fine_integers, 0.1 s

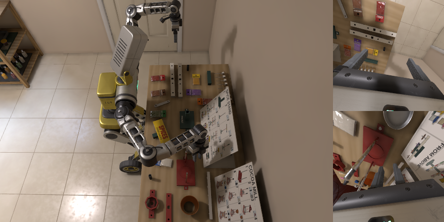R 449 -418 127, -3 -32 -95, 85 50 -19, 26. L 358 383 342, 0 0 -100, 0 100 0, 110. Base. Camera 310 -916 1402, -2 54 -84, 100 -2 -4
44893,-41799,12739,14424,26041,-4397,2615,35822,38273,34221,-21,31403,-6,11000,0,0,0

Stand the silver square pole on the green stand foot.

46238,-46576,11128,15917,24522,-4739,2615,35810,38267,34232,-22,31405,0,11000,-4,-2,-2
